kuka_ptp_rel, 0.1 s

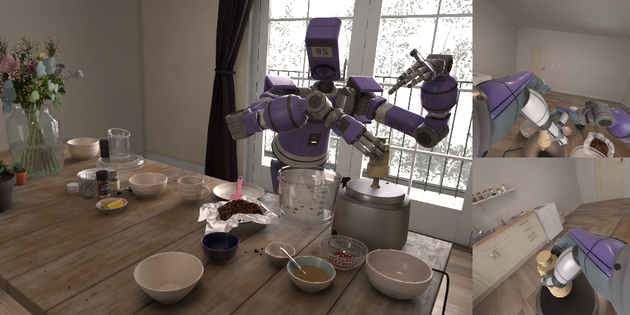R joints 107 43 -62 102 57 -52 94, 647 -45 286, 21 79 -58, 97 -26 0, 40, tips 15 18 124, 21 72 125, 4 74 125, -13 70 121. L joints 100 30 -17 106 -101 76 -135, 538 50 454, 3 -80 -59, -87 27 -41, 96, tips 15 12 123, 21 -106 124, 4 -106 125, -13 -107 122. Torso joints 340. Camera 1590 -619 539, -95 16 -28, 16 99 3

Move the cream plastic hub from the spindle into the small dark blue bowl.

R: PTP_REL {A1 1.93, A2 -0.09, A3 0.39, A4 -0.65, A5 1.95, A6 -1.28, A7 -0.78}
R: GRIP(24.8)
L: PTP_REL {A1 0.14, A2 -0.04, A3 -0.03, A4 -0.09, A5 0.00, A6 0.04, A7 0.02}
